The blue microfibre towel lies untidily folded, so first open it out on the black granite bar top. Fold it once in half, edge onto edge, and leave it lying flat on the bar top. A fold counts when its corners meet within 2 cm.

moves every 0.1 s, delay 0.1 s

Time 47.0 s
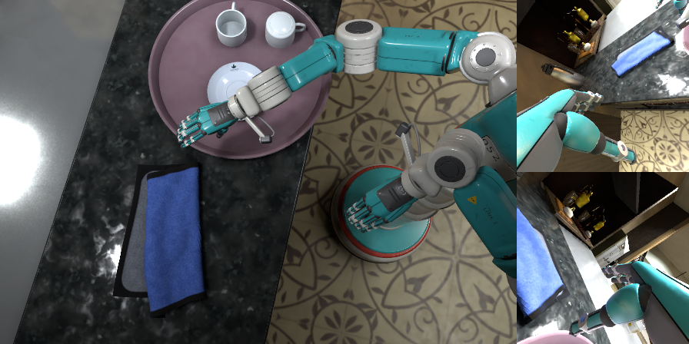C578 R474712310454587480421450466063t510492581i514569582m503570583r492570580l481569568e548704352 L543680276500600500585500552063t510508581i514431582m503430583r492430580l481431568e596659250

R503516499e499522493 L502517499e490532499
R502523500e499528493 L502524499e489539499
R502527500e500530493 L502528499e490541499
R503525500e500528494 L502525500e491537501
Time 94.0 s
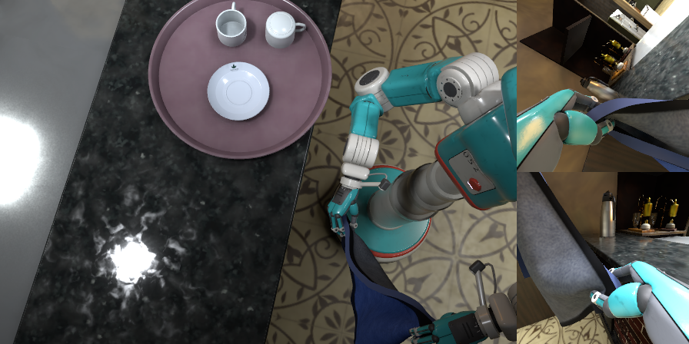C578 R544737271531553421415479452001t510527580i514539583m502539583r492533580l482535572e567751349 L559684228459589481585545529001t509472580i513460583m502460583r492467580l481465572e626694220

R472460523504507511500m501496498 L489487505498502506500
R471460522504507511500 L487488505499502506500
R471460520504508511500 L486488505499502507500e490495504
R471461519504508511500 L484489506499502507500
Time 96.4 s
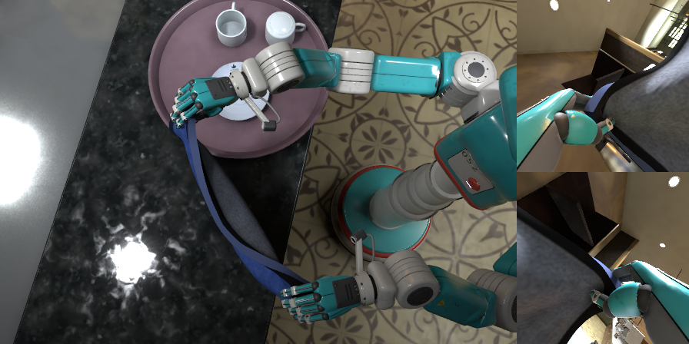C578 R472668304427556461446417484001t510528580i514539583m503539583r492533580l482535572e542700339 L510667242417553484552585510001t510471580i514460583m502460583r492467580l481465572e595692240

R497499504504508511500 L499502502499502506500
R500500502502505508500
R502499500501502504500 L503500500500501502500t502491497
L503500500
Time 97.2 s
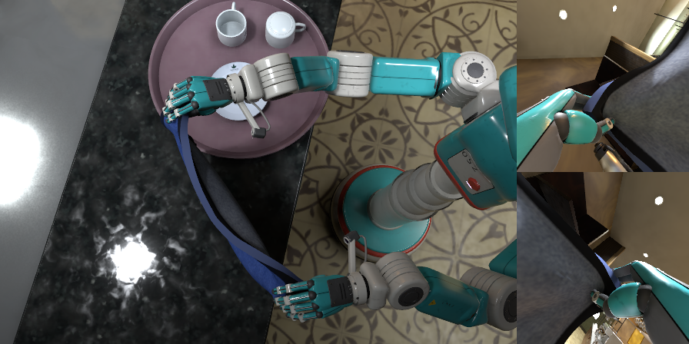C578 R469668305417547471456412484001t510528580i514539583m503539583r492533580l482535572e542702338 L508668243413547486546588508001t510470580i514459583m502460583r492467580l481465572e593694240

R505501499 L505500499
R505500499 L505500499
hold
hold
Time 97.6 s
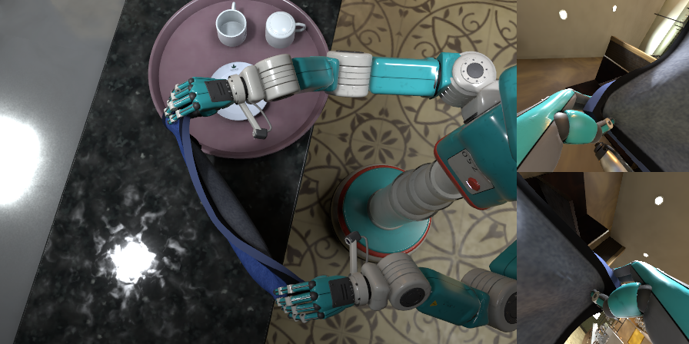C578 R470668305417547470456412484001t510528580i514539583m503539583r492533580l482535572e542703339 L509668243413547486546588508001t510470580i514459583m502460584r492467580l481466572e594695240

hold
hold
hold
hold
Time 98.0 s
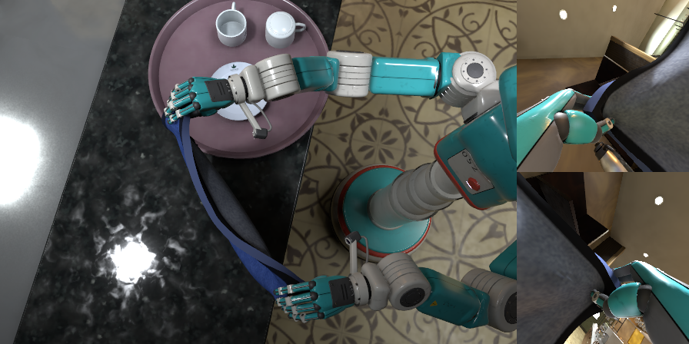C578 R470668305417547470456412484001t510528580i514539583m503539583r492533580l482535572e542703339 L509668243413547486546588508001t510470580i514459583m502460583r492467580l481466572e594695240

hold
hold
hold
hold
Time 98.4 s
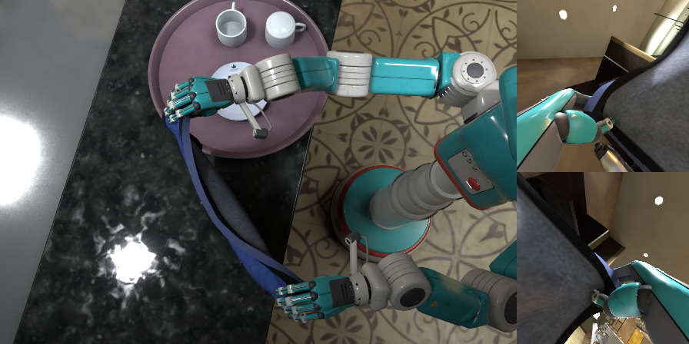C578 R470668305417547470456412484001t510528580i514539583m503539583r492533580l482535572e542703339 L509668243413547486546588508001t510470580i514459583m502460584r492467580l481466572e594695240

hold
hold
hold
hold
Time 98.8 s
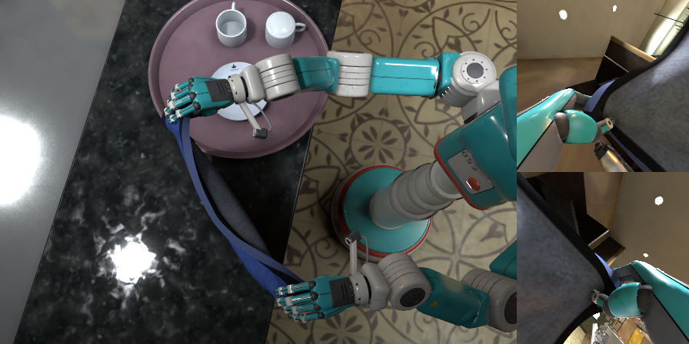C578 R470668305417547470456412484001t510528580i514539583m503539583r492533580l482535572e542703339 L509668243413547486546588508001t510470580i514459583m502460584r492467580l481466572e594695240

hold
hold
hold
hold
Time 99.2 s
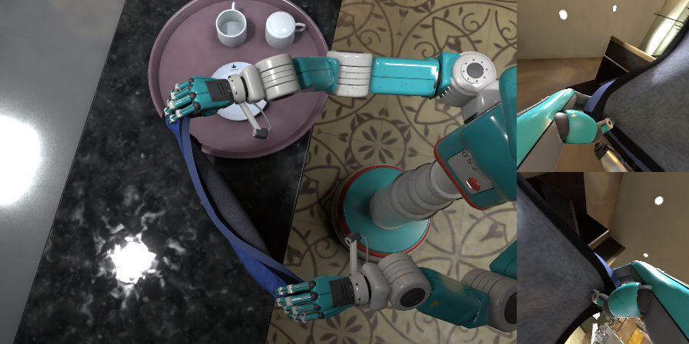C578 R470668305417547470456412484001t510528580i514539583m503539583r492533580l482535572e542703339 L509668243413547486546588508001t510470580i514459583m502460584r492467580l481466572e594695240

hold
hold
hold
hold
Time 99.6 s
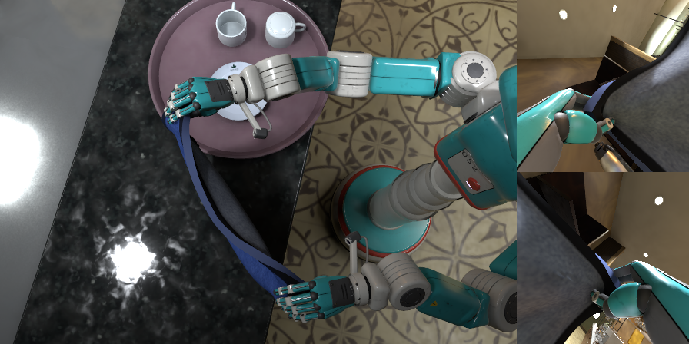C578 R470668305417547470456412484001t510528580i514539583m503539583r492533580l482535572e542703339 L509668243413547486546588508001t510470580i514459583m502460584r492467580l481466572e594695240

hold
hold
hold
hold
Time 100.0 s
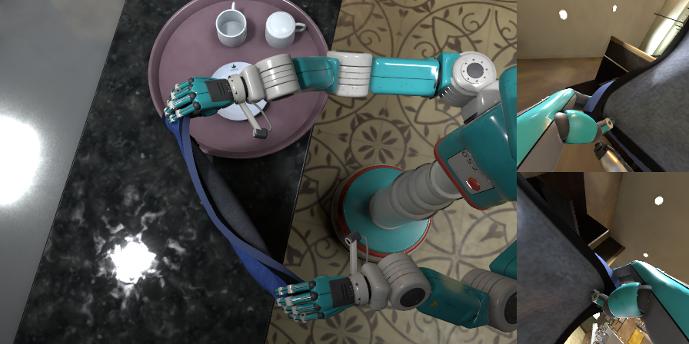C578 R470668305417547470456412484001t510528580i514539583m503539583r492533580l482535572e542703339 L509668243413547486546588508001t510470580i514459583m502460584r492467580l481466572e594695240

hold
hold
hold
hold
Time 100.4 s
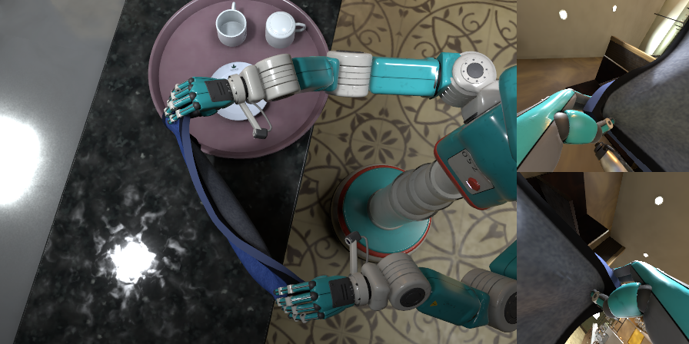C578 R470668305417547470456412484001t510528580i514539583m503539583r492533580l482535572e542703339 L509668243413547486546588508001t510470580i514459583m502460584r492467580l481466572e594695240

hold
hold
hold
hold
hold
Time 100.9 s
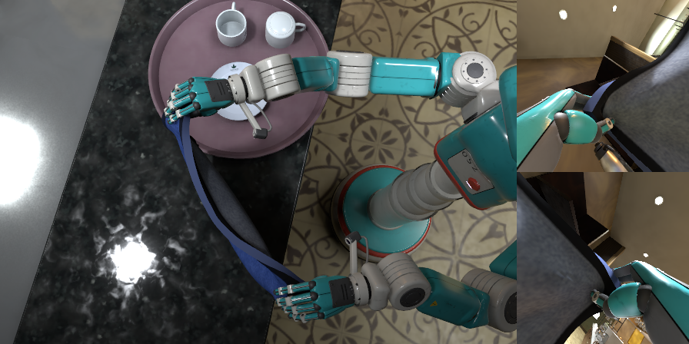C578 R470668305417547470456412484001t510528580i514539583m503539583r492533580l482535572e542703339 L509668243413547486546588508001t510470580i514459583m502460584r492467580l481466572e594695240

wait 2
R527497515502500493500 L527497515502500493500e511494489
R552495530505500485500 L551495531503500485500
R567493539506500482500 L566494540503500481500
R576494546507500480500 L576495547503500479500
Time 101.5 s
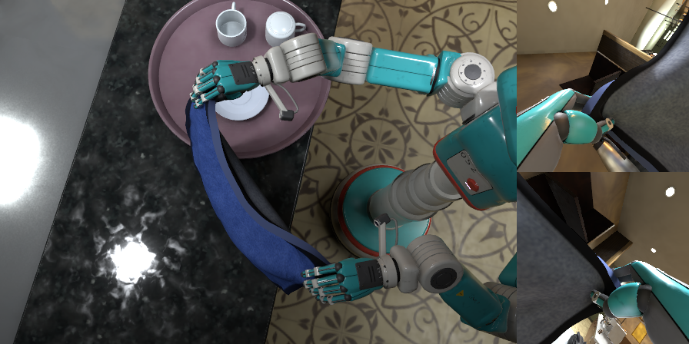C578 R483667313424559473444419480001t510528580i514539583m503539583r492533580l482535572e543704346 L522667251420559487558581510001t510470580i514459583m502460583r492467580l481466572e599692235

R579497548507500480500 L579498548503500479500e518472499
R554500531505500486500 L553500531502500486500
R514501507502500496500 L514501506501500496500
R458505472497499509500 L458505472499500509500
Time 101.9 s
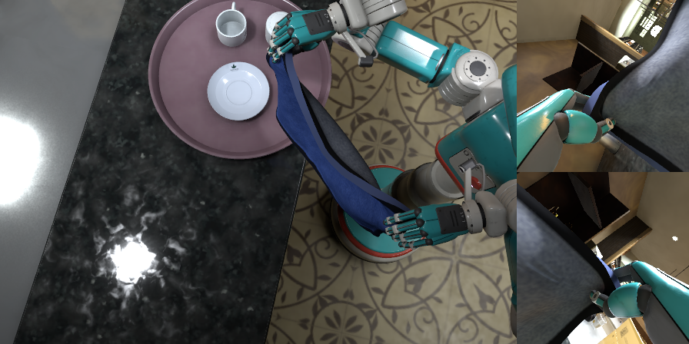C578 R509666329439576478428435475001t510528580i514539583m503539583r492533580l482535572e547700359 L548666266435576489575566513001t510471581i514460583m502460583r492467580l481466572e606682234

R417510446493500520500 L417510447497500521500
R413514444492500524500 L413513443496500526500
R429513454492500524500 L429513453495500525500
R454537470494500516500 L454538469496500516500
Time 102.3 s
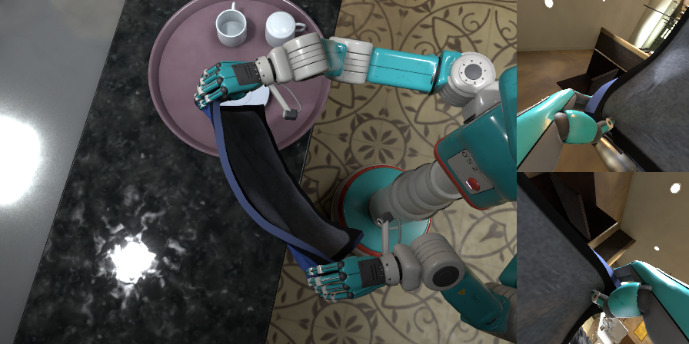C578 R477671309422556472448417481001t510528580i514539583m503539583r492533580l482535572e543706347 L516671247417555487554584510001t510470580i514459583m502460583r492467580l481466572e599694235

R476579482499500504500 L475580483498500503500e489551506
R489614491503500492500 L488614492501500491500e500562503
R497631496506500483500 L496631497503500483500e505560507
R514611508507500480500 L514611508504500480500
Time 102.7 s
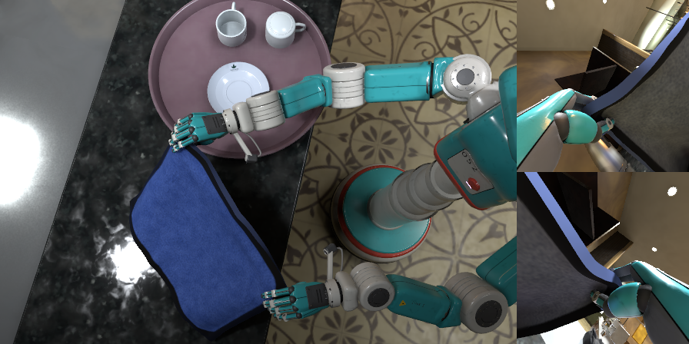C578 R465707302421555472448416482001t510528580i514539583m503539583r492533580l482535572e544721341 L504707240418555486554584509001t510470580i514459583m502460583r492467580l481466572e594714238

R536568522507500482500e521529536 L536569522503500481500
R546534527506500485500e521515544 L546534527502500484500
R539518522504500490500e516506533 L539518523502500489500
R524511513502500494500 L524510514501500494500
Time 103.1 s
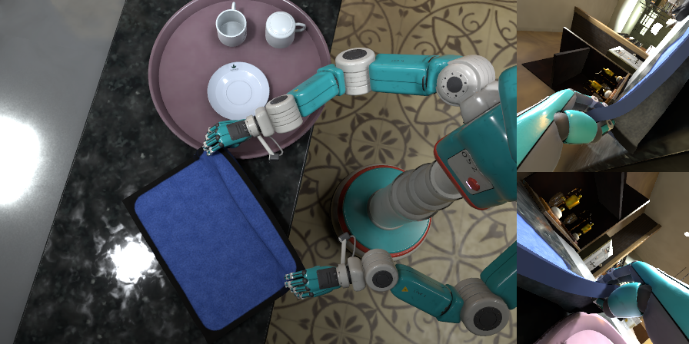C578 R479734311437574477430433475001t511528580i514539583m503539583r492533580l482535572e553735354 L518734248434574489573567512001t510471581i514460583m502460583r492467580l481466572e603729235

R510505504 L509504505
R503501500 L502501500
hold
hold
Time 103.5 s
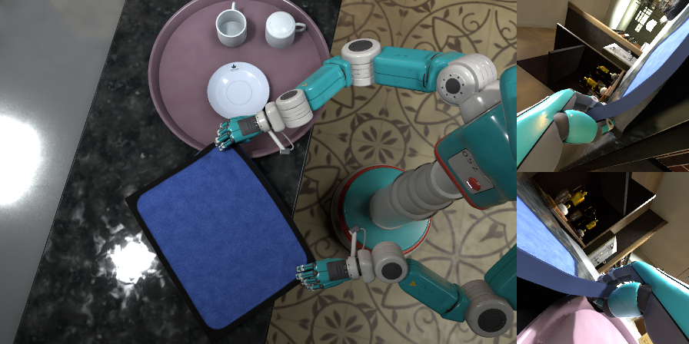C578 R483736313440577478428436474001t511528580i514539583m503539583r492533580l482535572e556736359 L522737250437577489576564512001t510471581i514460583m502461583r492467580l481466572e606731234

L503498500
hold
R501499501
hold
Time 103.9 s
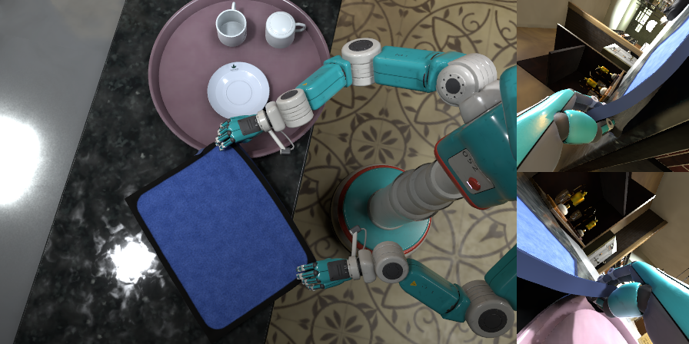C578 R483736313440577478428436474001t511528580i514539583m503539583r492533580l482535572e556736359 L522736250436576489575564512001t510471581i514460583m502461583r492467580l481466572e606731233

hold
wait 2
R502500500500500501500 L503505500499499506500
R503502500499500503500 L504510501498499513500
R504503500499500504500 L505513502498499516500
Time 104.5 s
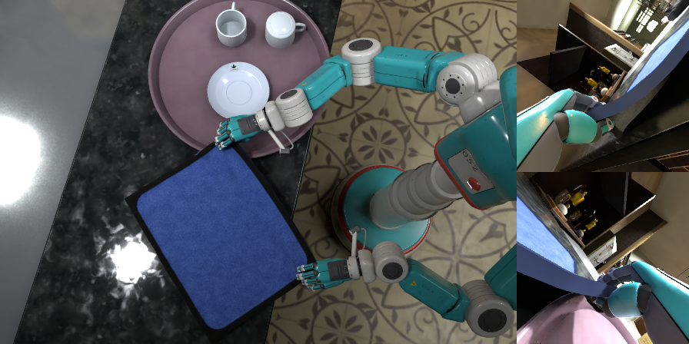C578 R483736313439576478428435474001t511528580i514539583m503539583r492533580l482535572e556736360 L522737250434574488573567512001t510471581i514460583m502460583r492467580l481466572e607733234

R504503500499500504500 L504513501497498516500
R503504501499500504500 L504513501497498516500
R501505501499500503500 L503513502497499514500
R499505501 L501510502498499509500
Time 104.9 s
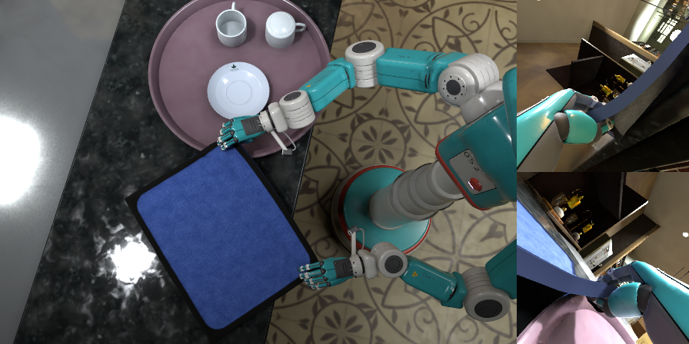C578 R484737313435572477432431475001t511528580i514539583m503539583r492533580l482535572e558739359 L523742251419556484555583511001t510470580i514459583m502460583r492467580l481466572e612744241

R499503501499500500500
hold
hold
hold
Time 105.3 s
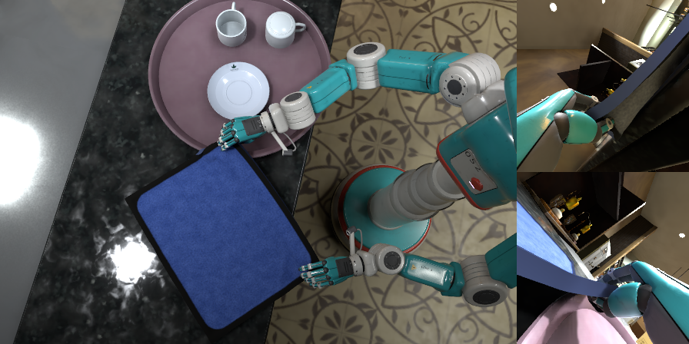C578 R484738313433571476433429476001t511528580i514539583m503539583r492533580l482535572e559740359 L524745251415550483549587510001t510470580i514459583m502460583r492467580l481466572e613749246

hold
L499499502
L497498502
L496499502
hold
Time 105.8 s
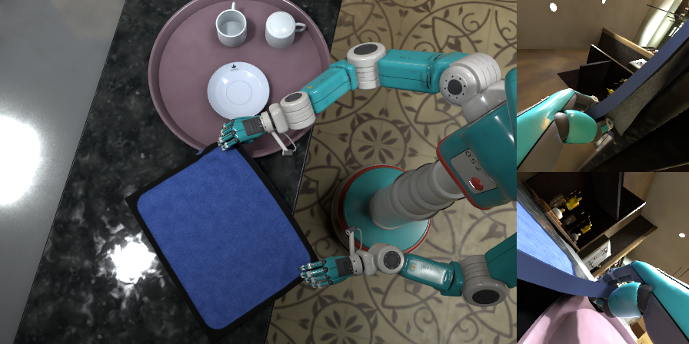C578 R484738313434571476433429476001t511528580i514539583m503539583r492533580l482535572e559740359 L523744251415550483549587510001t510470580i514459583m502460583r492467580l481466572e613749246

hold
hold
R500492501501501498500 L500487500500500497500
R502483501501501496500 L501476499501500493500e494479477
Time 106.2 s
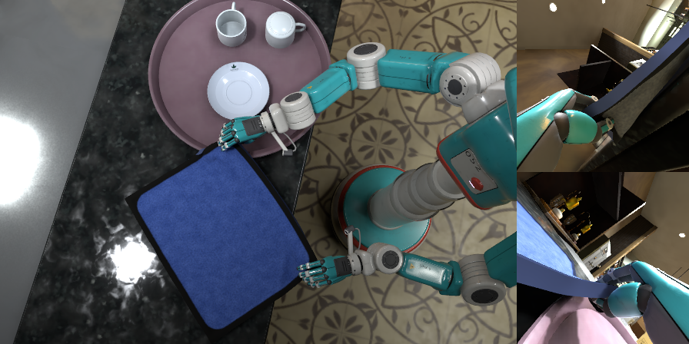C578 R484738313434571476433430476001t511528580i514539583m503539583r492533580l482535572e559740359 L523744251415550483549587511001t510470580i514459583m502460583r492467580l481466572e612748246

R504477502501501495500 L503471500502500491500e492473475
R508475502502501495500 L506471500502500492500
R509475502502501496500 L508470500502500492500
R508476502502501496500 L507471499502500492500
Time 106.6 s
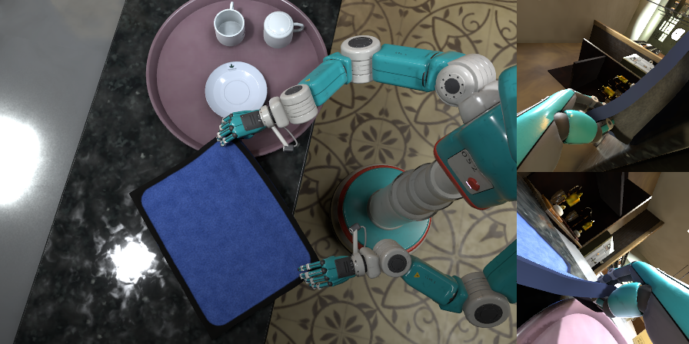C578 R485729314439576479428435475001t510528580i514539583m503539583r492533580l482535572e556735360 L523732251422560484559580512001t510471581i514459583m502460583r492467580l481466572e610739237

R507477502501501495500 L505472499502500492500
R507478502501501495500 L505472499502500492500
R508478502502501495500 L506472500502500491500
R509479502502501496500 L507474500501500492500
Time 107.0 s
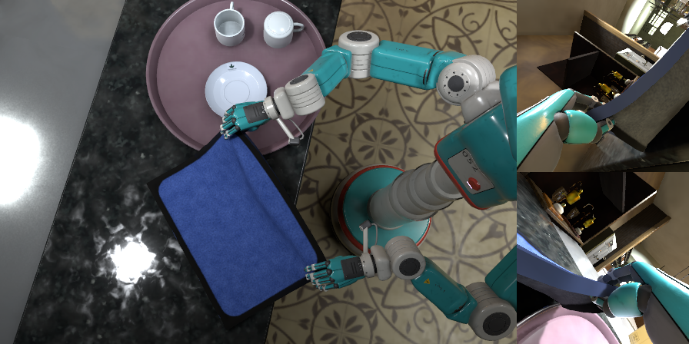C578 R487720315444581482423441475001t510527580i514539583m503539583r492533580l482535572e553729361 L525721250430570486568571514001t510471581i514459583m502460583r492467580l481466572e606729233

R507486501501500497500 L506483501501501495500
L504493500
hold
hold
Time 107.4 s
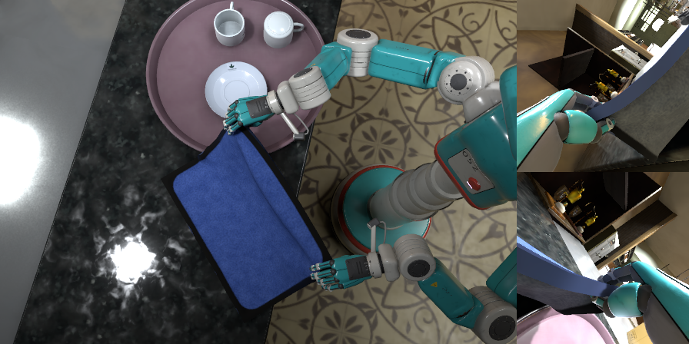C578 R489715315447583483421445475001t510527581i514539583m503539583r492533580l482535572e551726360 L526715251435575487573567515001t510471581i514460583m502460583r492467580l481466572e604723231

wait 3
L504500499
hold
R502499499
hold
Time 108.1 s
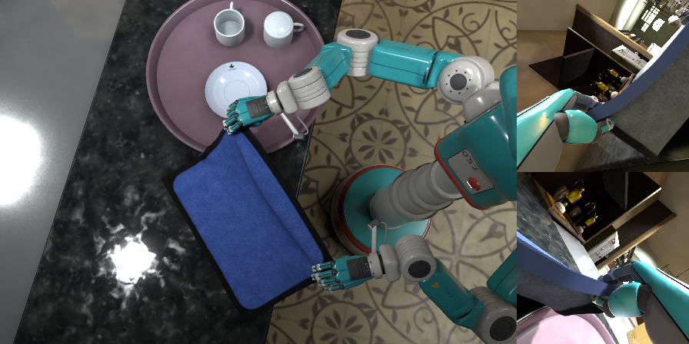C578 R489715315447583483421444475001t510527581i514539583m503539583r492533580l482535572e551726360 L527715250434574487573567515001t510471581i514460583m502460583r492467580l481466572e605723231

hold
hold
R494500495500500501500 L495500495500499501500
R485500491499500502500 L487500490
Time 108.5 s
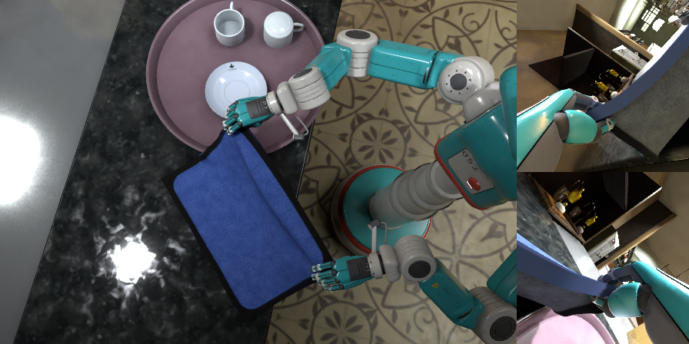C578 R488715315447583483421444475001t510527581i514539583m503539583r492533580l482535572e551726360 L526715250434574487573567515001t510471581i514460583m502460583r492467580l481466572e605723231

R481501488499500503500 L483501487500499501500e491493504
R481502488499500503500 L482502487
R482502488499499503500 L483502488499499501500
R483503489 L484502489
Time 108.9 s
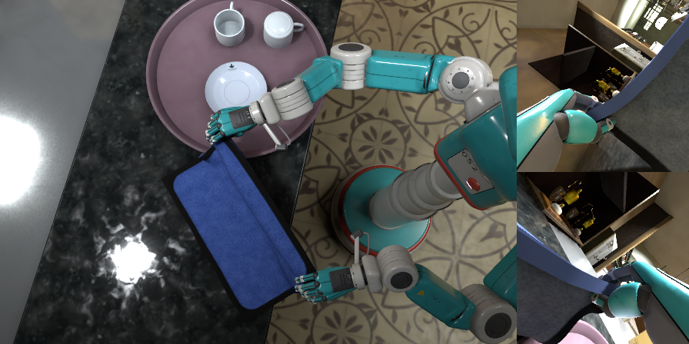C578 R479716310444581482423441475001t510527580i514539583m503539583r492533580l482535572e548726353 L518716245434574486572568516001t510471581i514460583m502460583r492467580l481466572e602722232

R484505489500499503500 L485505490500499501500
R484508489499500503500 L486509490500498501500
R485510490499500503500 L487512490
R486513491499500503500 L489514491500499501500
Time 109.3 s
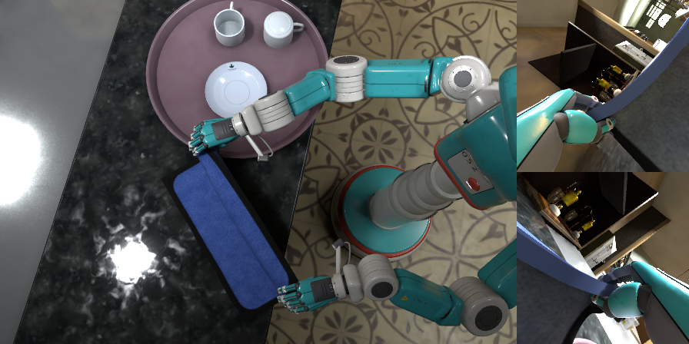C578 R471719305441579480425438475001t510527580i514539583m503539583r492533580l482535572e546725346 L511719241433573484571568517001t510471581i514460583m502460583r492467580l481466572e598721235

R488515492499499503500 L490515492
R489517493499499503500 L491517493500499501500
R490517493 L492517494
R492518493499500502500 L493518494500499501500
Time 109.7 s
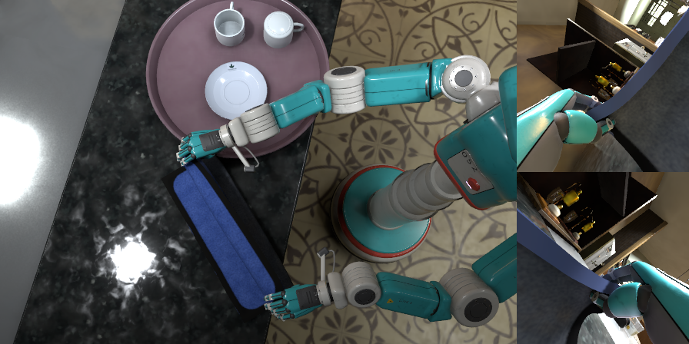C578 R465726302438576479428435475001t510528580i514539583m503539583r492533580l482535572e545725340 L506726237433572483570569518001t510471581i514460583m502460583r492467580l481466572e595723239

R494520494499500503500 L494519494500498502500
R495521496499499503500 L496520496
R496521496499499503500 L497520497
R498519497 L499519497500499501500
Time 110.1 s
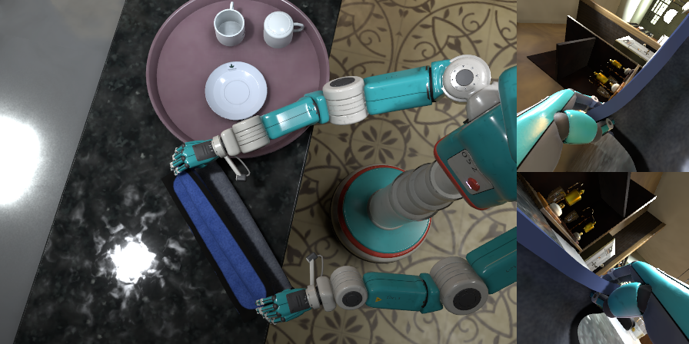C578 R460735299436573477431432476001t511528580i514539583m503539583r492533580l482535572e545725334 L502735235432571482569570519001t510471581i514460583m502460583r492467580l481466572e593725244

R501511499500500502500 L501512499
R504503501
hold
hold
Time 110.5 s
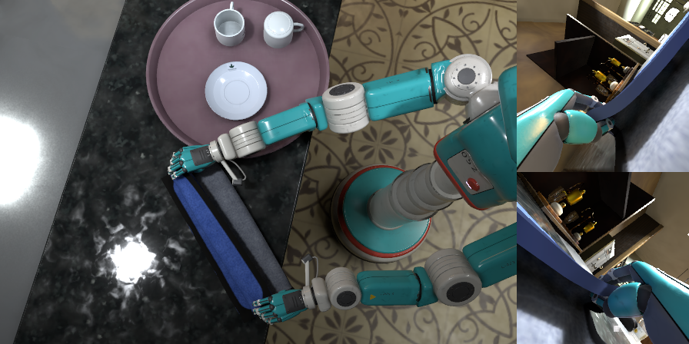C578 R459739299434572477432430476001t511528580i514539583m503539583r492533580l482535572e544722329 L501739235432570481568571519001t510471581i514460583m502460583r492467580l481466572e591727248

hold
hold
L505498500
L506498501
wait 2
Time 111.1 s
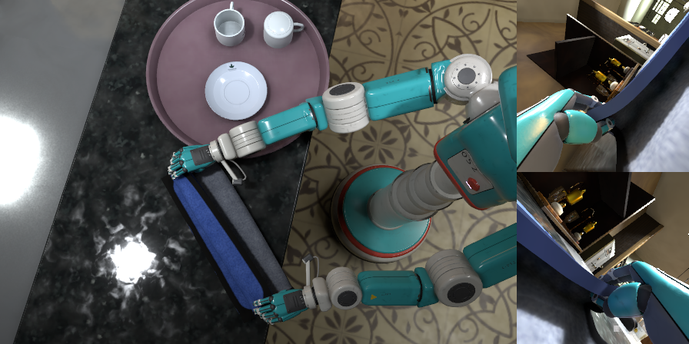C578 R459739299434572477432431476001t511528580i514539583m503539583r492533580l482535572e544722329 L501739235432571481568571519001t510471581i514460583m502460583r492467580l481466572e592727247

L504498500
hold
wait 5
R511485503501501495500 L508486503500501498500
R516471507503502491500 L512473506501502497500
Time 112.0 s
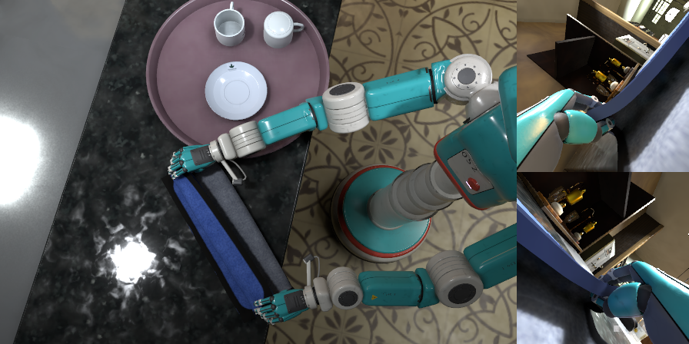C578 R459739299434572477432431476001t511528580i514539583m503539583r492533580l482535572e544722329 L501739235432570481568571519001t510471581i514460583m502460583r492467580l481466572e592727247

R524462514503502491500 L521467511501501496500
R531461517503500492500 L529467517501500495500e514490478
R538468520503500493500 L536475521501500496500e516494479
R541478522502500494500 L539484522501500497500e516501484
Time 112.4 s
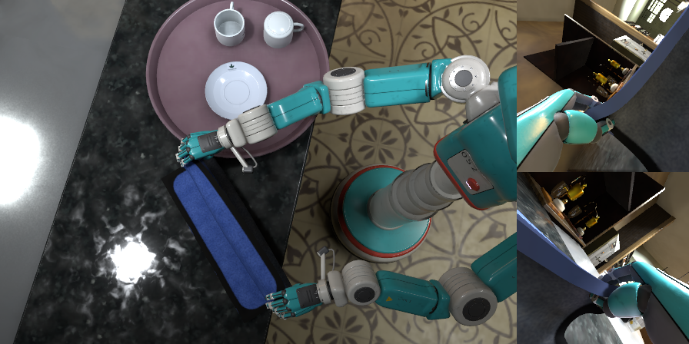C578 R467726304444581481424441475001t511527580i514539583m503539583r492533580l482535572e545725341 L509727239436575483572567519001t510471581i514460583m502460583r492467580l481466572e597724238

R538491521501500496500 L536495521501501497500
R531502517501499497500 L530503518
R518513509501499497500 L518513510500500498500
R504521501 L505521502501500498500
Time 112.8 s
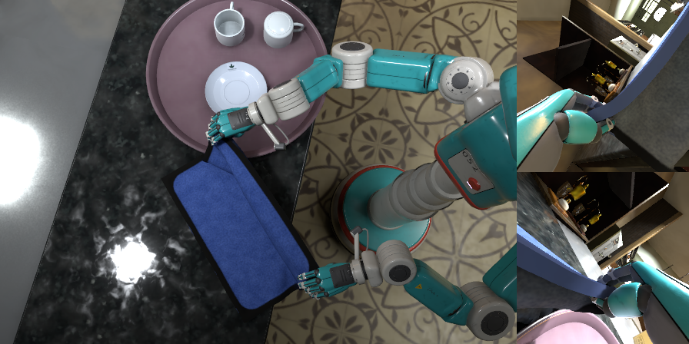C578 R482722312449584483420447473001t511527581i514539583m503539583r492533580l482535572e549728355 L523724248438577484575564519001t510471581i514460583m502461583r492467580l481466572e604726233

R490524493500500499500t501510496 L491524493501500498500
R480522486 L482522487
R474519482 L476517484
R473516481500500501500 L474512482
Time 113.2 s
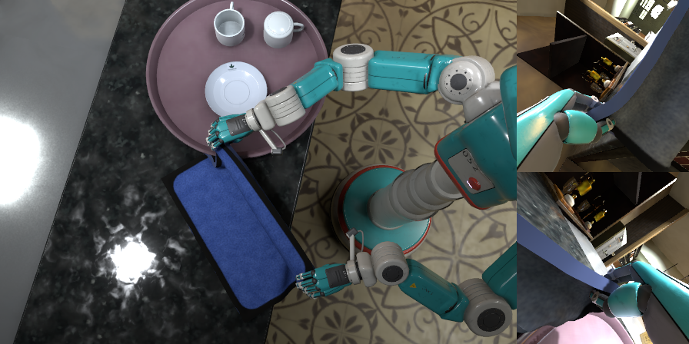C578 R478731310451586483419448473001t511527581i514539583m503539582r492533580l482535572e550730352 L520733246441579485576561520001t510471581i514460583m502461583r492467580l481466572e604730235

R475513483499500503500l500499500 L476509484
R479510486499500505500 L480506486
R485507489499500505500 L485504490
R489505491499500505500 L489502492
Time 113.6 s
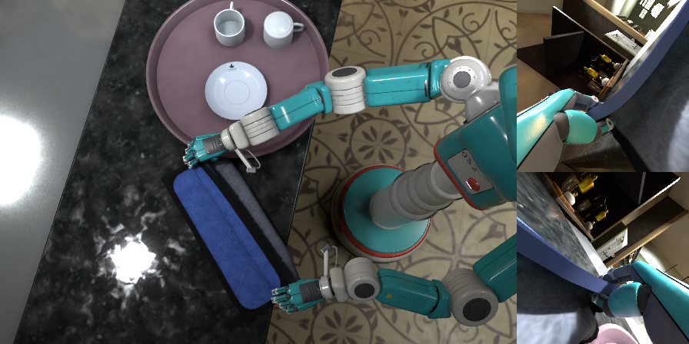C578 R466738303448584482421445473001t511527581i514539583m503539583r492533580l482534572e546728339 L509738239441579485577561520001t510471581i514460583m502461583r492467580l481466572e597727240

R495502495 L495500495
R501500498499500501500 L500499498
hold
hold
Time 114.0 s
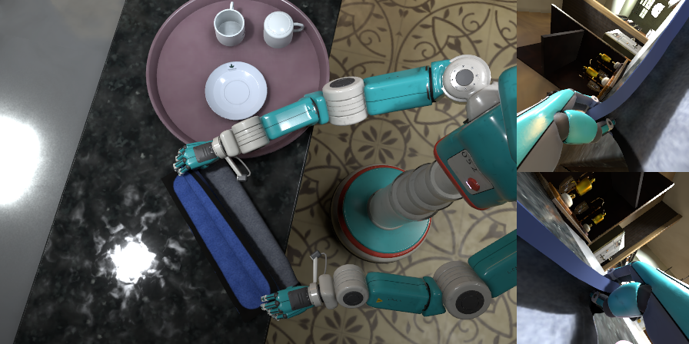C578 R462739300445581481423442474001t511527581i514539583m503539583r492533580l482534572e545725334 L505739237441579485576561520001t510471581i514460583m502461583r492467580l481466572e594725242

hold
hold
hold
L502500501
hold
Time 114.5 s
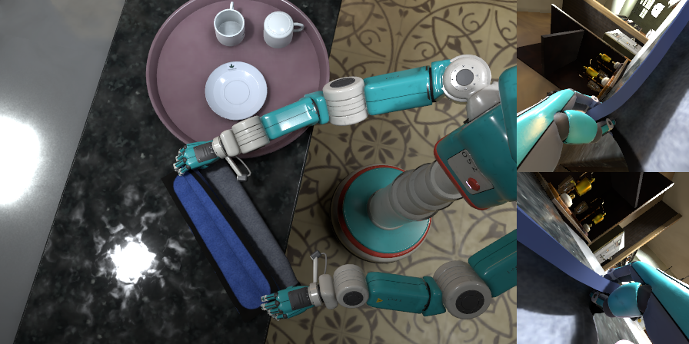C578 R462739301445581481423442474001t511527581i514539583m503539583r492533580l482534572e545725334 L505739237440579485576561520001t510471581i514460583m502461583r492467580l481466572e594725242

hold
hold
hold
hold
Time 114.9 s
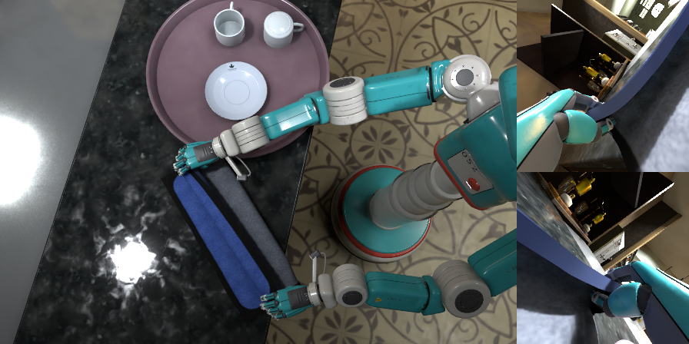C578 R462739301445581481423442474001t511527581i514539583m503539583r492533580l482534572e545725334 L505739237440579485576561520001t510471581i514460583m502461583r492467580l481466572e594725243

Rt500505498i500495498m500499499r500503500l500503500 Lt501495497i499507497m501503498r499497500l500497500
Rt500496501i500502500m500504500r500507500l499508501 Lt500505500i500500499m501497499r500494500l500493500
Rt499489501i500507500m500507500r500513500l500511500 Lt500512501i500494499m501493499r500487501l500488500
Rt499487501i500508500m500508500r500510500l500509500 Lt500514502i500493500m500492500r500490500
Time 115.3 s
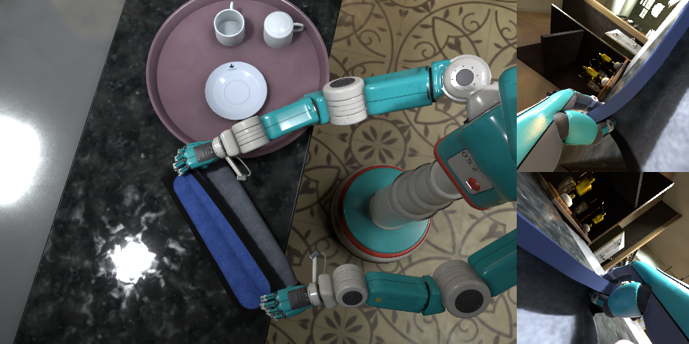C578 R462739301445581481423442474004t511526581i514540583m503541583r492537580l481538573e545725334 L505739237440579485576561520004t510473581i514459583m503460582r492464580l481462572e594725243

Rt499489501r500508500l500506500 Li500493500
Rt500495500i500503500m500502500r500504500l501505500 Lt500505500i500497500r500496499l501496500
Rt500499500 L503499500
R504498500500500501500 L503498500
